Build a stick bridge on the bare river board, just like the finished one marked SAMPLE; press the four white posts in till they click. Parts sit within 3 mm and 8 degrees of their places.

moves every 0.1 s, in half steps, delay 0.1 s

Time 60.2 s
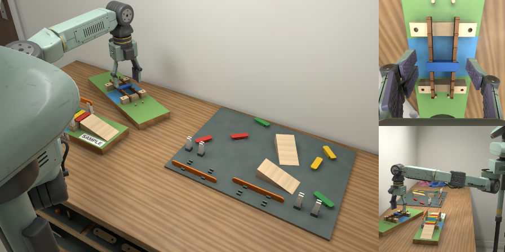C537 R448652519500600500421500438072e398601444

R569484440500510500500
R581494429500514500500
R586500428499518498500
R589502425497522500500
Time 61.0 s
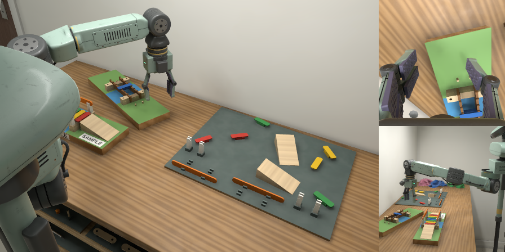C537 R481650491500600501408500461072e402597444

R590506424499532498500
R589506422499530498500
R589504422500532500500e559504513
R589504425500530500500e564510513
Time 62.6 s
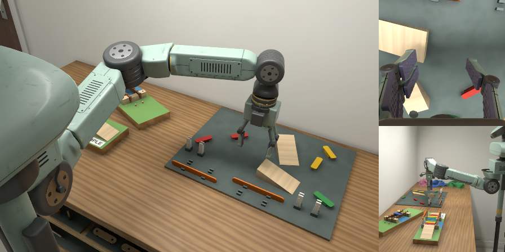C537 R554654428500600500411500546072e462599442

R587506424500530500500
R586506425499528498500
R590508424499524498500
R589512425502520499500
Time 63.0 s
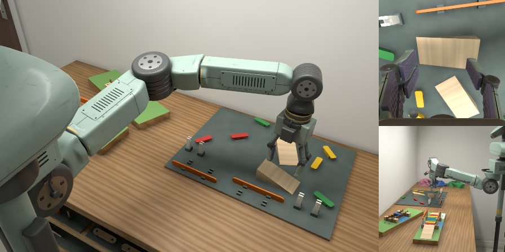C537 R572655413499600499423500564072e481601432

R583518431502514499500
R575522437500510497500
R557528453500506497500
R542532466
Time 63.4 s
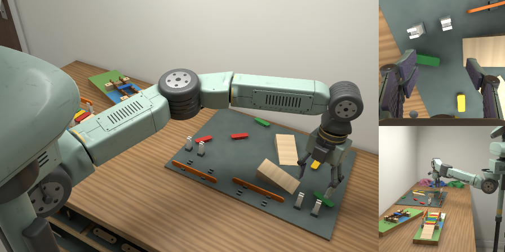C537 R588659399499600500429500571072e498604416

R524530482
R512522492
R504514499
hold
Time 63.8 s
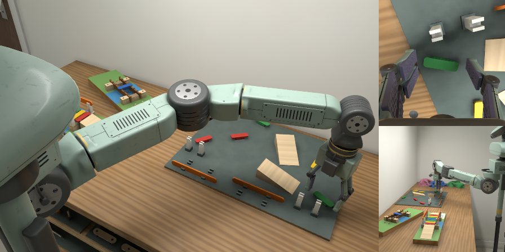C537 R592665395500600500430500571072e503608410

hold
hold
R499500498500510500500
R499500498500520500500
R498502501500526500500
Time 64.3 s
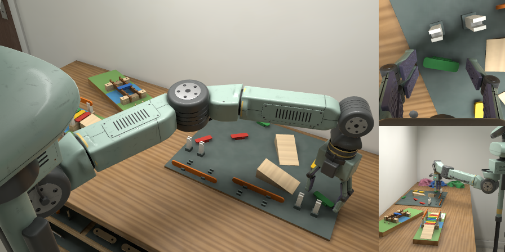C537 R592665395500600500431500573072e503608410

R498506501500524500500
R500508500500516500500
R500508500500506500491
R500510500
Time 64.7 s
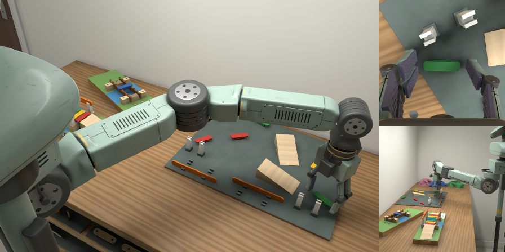C537 R592666395500600500444500583072e503609411

R500512500
hold
R500502500
R500498500500500500460
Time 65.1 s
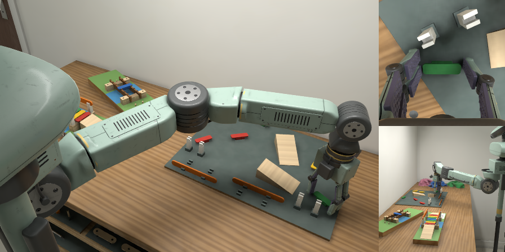C537 R592668395500600500444500583063e503610411

R500500500500500500460
R500500500500500500460
R500500500500500500490
R500500500500500500490
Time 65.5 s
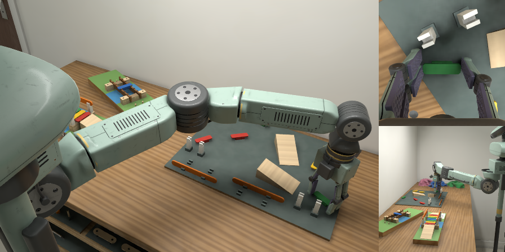C537 R592668395500600500444500583057e503610411

R500500500500500500490
hold
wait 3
R500486500
R498472501
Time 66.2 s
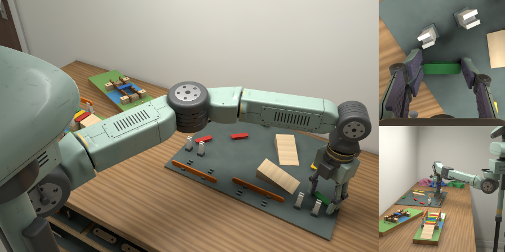C537 R592668395500600500444500583057e503610411

R494456505
R486450512500502500500
R476450521
R465454530500504500500
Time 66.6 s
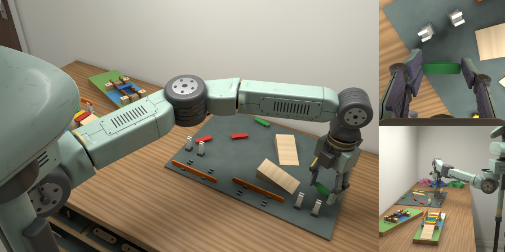C537 R590659397500600500445500583057e502606412

R455464539500506500500
R444470549498508501500
R432478559498512501500
R425484566500516503500
